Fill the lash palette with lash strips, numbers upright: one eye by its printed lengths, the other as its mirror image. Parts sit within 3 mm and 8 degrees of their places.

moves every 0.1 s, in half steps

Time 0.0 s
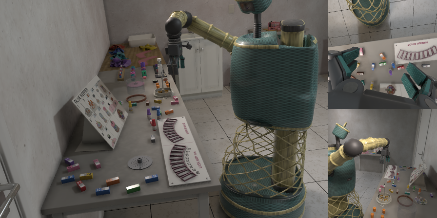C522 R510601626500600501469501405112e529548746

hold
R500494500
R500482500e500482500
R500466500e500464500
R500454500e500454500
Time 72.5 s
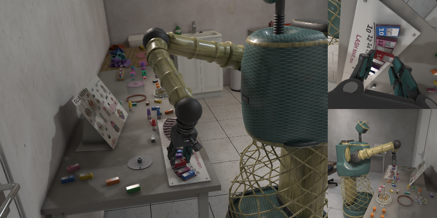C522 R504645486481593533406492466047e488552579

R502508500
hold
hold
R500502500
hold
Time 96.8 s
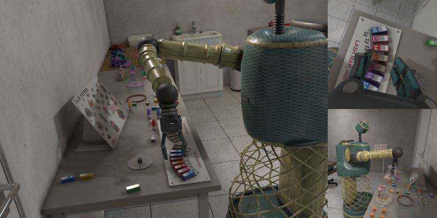C522 R498645494504592462401500488061e475568633

R436476446519490506500e501484430
R419490436523488508500
R410498429527486507500
R408500425527486507500
R410502427527486507500
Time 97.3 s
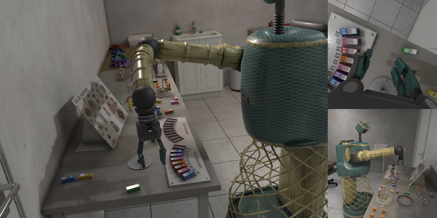C522 R477642477503599483403499476061e477565606

R414502433525488505500
R432506447519490506500
R452512463513492505500
R474516481506496503500
R489518493
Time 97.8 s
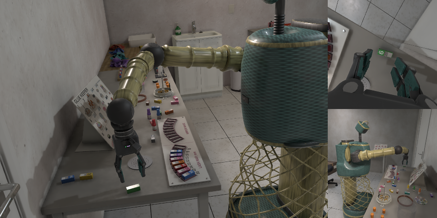C522 R461644464501600500405501468061e482569583

R496512498500500504500
R498504500
R500502500
R500500500500500500500
R500500500
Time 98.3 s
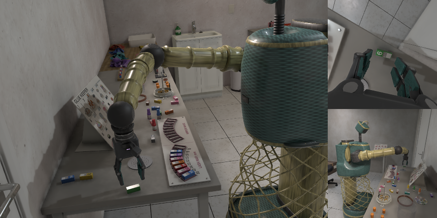C522 R461646464500600500405500468061e482569582

hold
hold
R500506500
R500516500
R500530500
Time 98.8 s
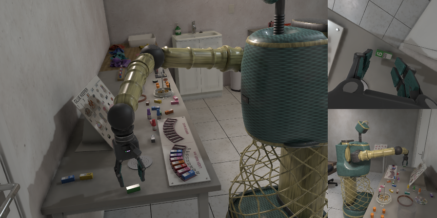C522 R461648464500600500405500468061e482570582

R500536500
R500528500
R500514500
hold
R502500500
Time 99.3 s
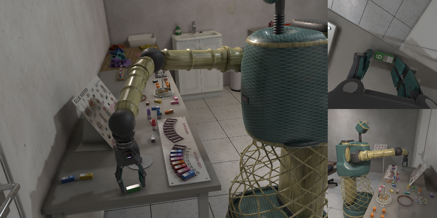C522 R461653464500600500405500468061e481574582

R500500500500500500482
R500500500
hold
hold
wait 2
R502490502
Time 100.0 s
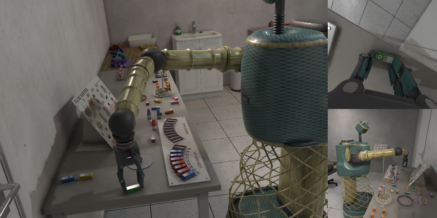C522 R461653464500600500405500468047e481574582

R505476508502502500500
R519452524504506500500
R535434545504512500500
R554438571508520501500
R568456591510528501500
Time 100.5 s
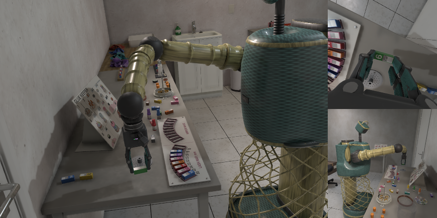C522 R470640476499600504402500479047e481562591

R577478600512532501500
R579492604514532501500
R580498606514532502500
R580500606512532503500
R579500604512530503500e507466562
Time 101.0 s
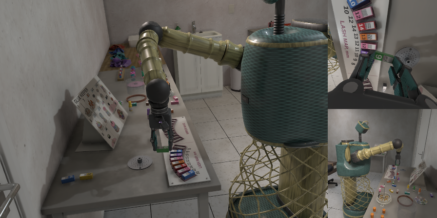C522 R491638505497599515400496509047e482548611

R575506599512530503500
R563522580510524503500
R549538561508518501500
R528538533506512499500
R509528513
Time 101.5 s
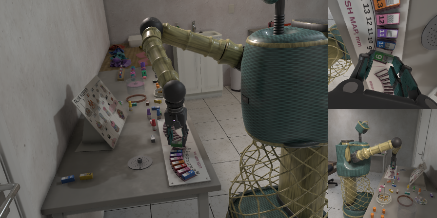C522 R503645521498598522404493526047e483544620

R502516504
R502506502
R502502502500500502500
hold
hold
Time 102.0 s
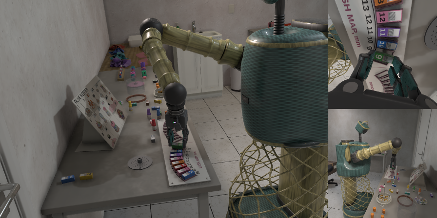C522 R503647522498597522404492526047e482545619

hold
R498500498
R496504498
R496508498
R500508498
R502506498
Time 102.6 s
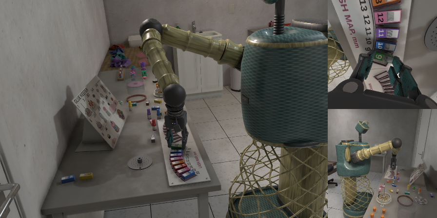C522 R503648521498597522404492526047e482546619

R502506498
R502504498
R504502496
R504500496
R502500496
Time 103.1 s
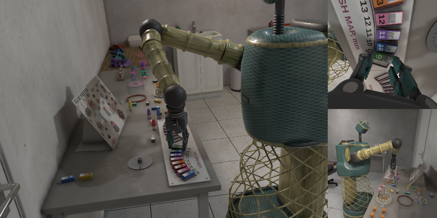C522 R503649521498597522404492526047e482546618

R502502498496502500500
R502504500490502499500
R500506502484500498500
R498508504480498498500
R498508504480498498500
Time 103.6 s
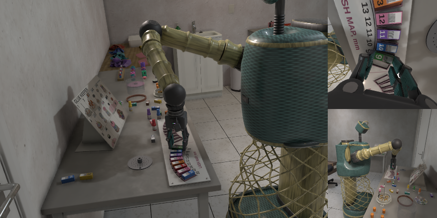C522 R503650522498599512404495526047e481548625

R498506504482500498500
R500506504484500498500
R500504502490500499500
hold
hold
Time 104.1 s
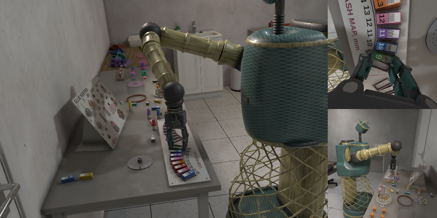C522 R503652522500600500404500526047e480551634

R500500500502500500510
R500500500500500500509
hold
hold
hold
R500498500
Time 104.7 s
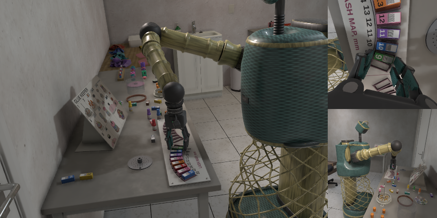C522 R503652522500600500404500526056e480551634

R500496500
R498490498
R491478495500500500505
R472458487496496500500
R449446477492494499500e502498518
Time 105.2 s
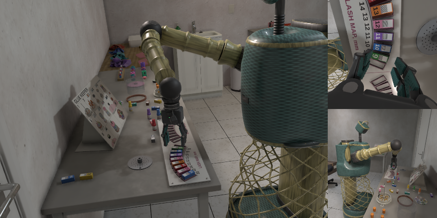C522 R499645520500600498403500524061e481549635

R420458464490492499500e496516515
R399480454488490499500
R390494449484488500500
R386498448484486502500
R386500448484486504500
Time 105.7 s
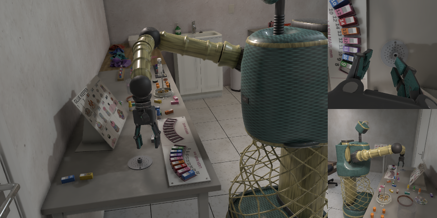C522 R470640508502599486401504513061e478557635

R384502446482488504500
R384502446482488504500
R384502448482488504500
R384502446482488504500
R384502446482488504500
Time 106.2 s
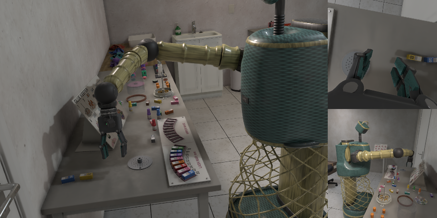C522 R439640493504596471400504501061e475570626

R388502448483490506500
R392504451485490506500
R411506459487492505500
R436512469490494505500
R464516482
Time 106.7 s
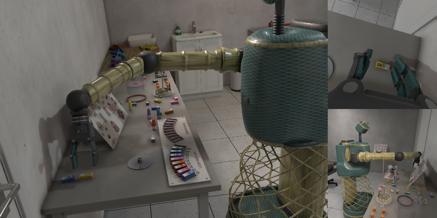C522 R415642483504592461400501492061e474582611

R485516492496500504500
R498512496
R500506498
R500502498500500500500
hold
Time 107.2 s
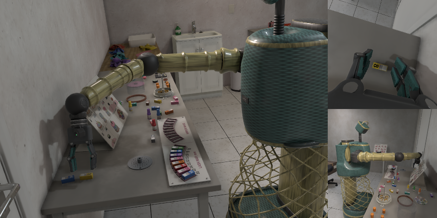C522 R414644482503591460400500492061e474584610

hold
R500500500
R500504500
R500510500
R500522500
R498532502
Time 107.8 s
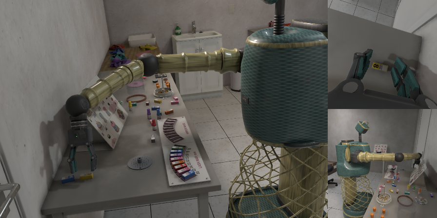C522 R414646482503591459400500492061e473586610

R498532502
R500526502
R502516500
R500508500
hold
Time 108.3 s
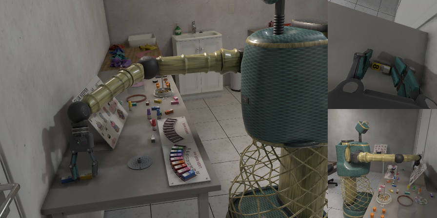C522 R414652482503591459400500492061e473589610

hold
R500498500500498500482
hold
R502500498500500500500
hold
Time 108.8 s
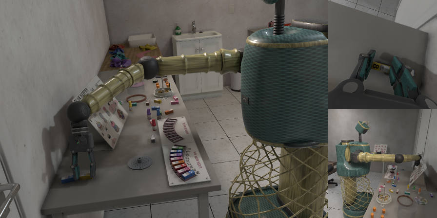C522 R414652482504591459400500492047e473589610

hold
R500500500
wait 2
R502490502
R508478503
R527452511502504500500
R548434521504508500500
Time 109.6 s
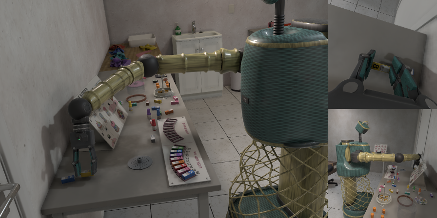C522 R417647483503592460400500493047e473585613

R578438534506512499500
R601458544510514499500
R614478550510514499500
R620492554510516497500e511448567
R620498554510518497500e512454559
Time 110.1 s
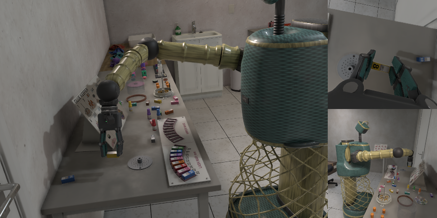C522 R443637495496594466400499507047e475568631

R618500552510516499500e515452547
R620500552510516499500e516452540
R620500552510518499500
R618500554510518499500
R618500552510516501500
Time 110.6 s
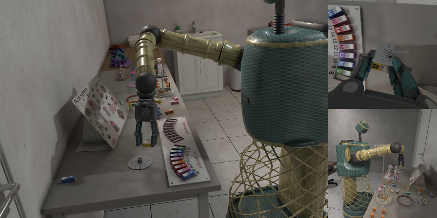C522 R475638510490596475403496524047e480554642

R616500550510516501500
R612506548510518501500e515462504
R591524541508514499500
R565540529506510499500
R538538516
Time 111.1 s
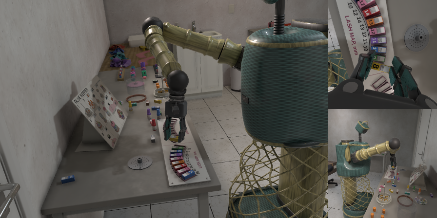C522 R501642522485597483407492537047e483546643

R517526506
R506514501500500500500
R502506500
R500502500
hold
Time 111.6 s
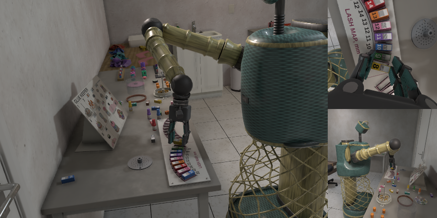C522 R503646523485598484407492537047e483547642

R500500500
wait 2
R500502500
R498506502
R498510502
R498510500
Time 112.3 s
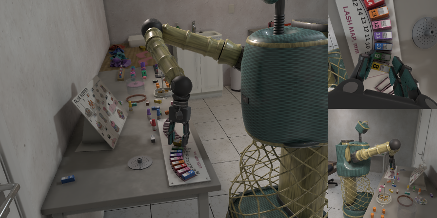C522 R503648523485598483407492537047e482548642

R500508500
R500506500
R502504498
R502502496
R503502494
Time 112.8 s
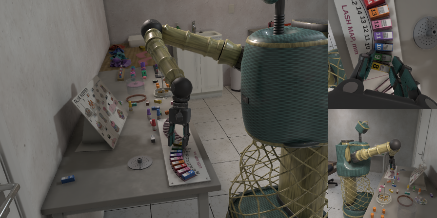C522 R503649522485598484407492537047e482548641

hold
R502500496
R500502498494500501500
R500504500488500501500
R500504504482500500500
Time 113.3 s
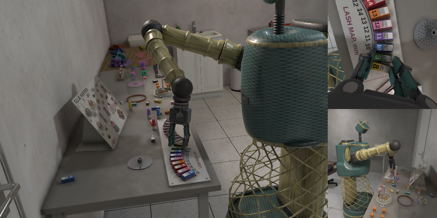C522 R503650523484596478407493537047e482549643

R501504506478500498500
R501504508478500500500
R501502506480500500500
R500502504486500501500
hold
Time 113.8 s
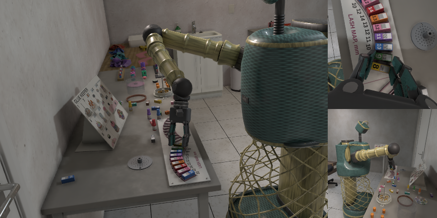C522 R503650524484591462407499537047e482556655

hold
R500500498500500500500
hold
R500500500
hold
hold
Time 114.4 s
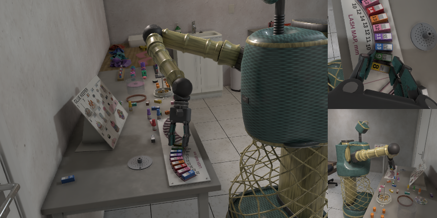C522 R503650524484591462407499538047e482556656

R500500500500500500510
R500502500502500498509
hold
hold
hold
hold
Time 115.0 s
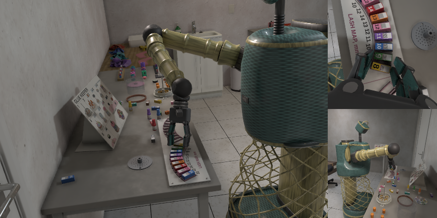C522 R503651524485591463407500537056e482556656

R500494500
R498484498
R483470492500496500505
R460456482502492502500
R431458471506488501500e503482490
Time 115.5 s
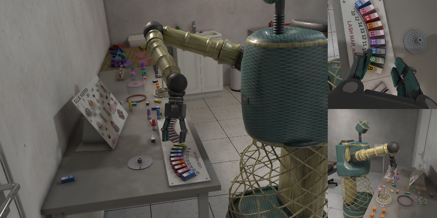C522 R497643521486592463406499534061e483553656

R405476460508484501500e493502475
R388492452508482501500e486518463
R382498450508480501500
R382500450508480501500
R380502448506480501500
